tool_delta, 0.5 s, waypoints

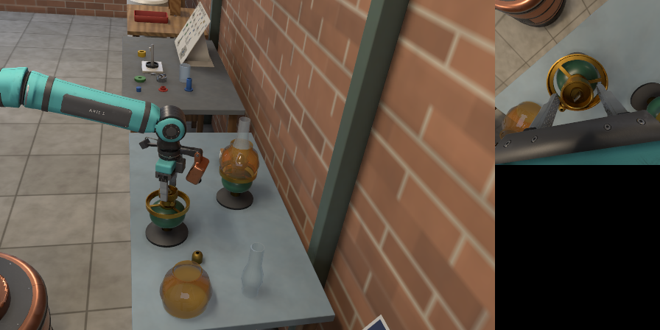R -142 829 1139, 0 100 0, 18 0 98, 71. Camera 1001, 6 53 85, 99 -12 0

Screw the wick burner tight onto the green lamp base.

R500500500500500364500
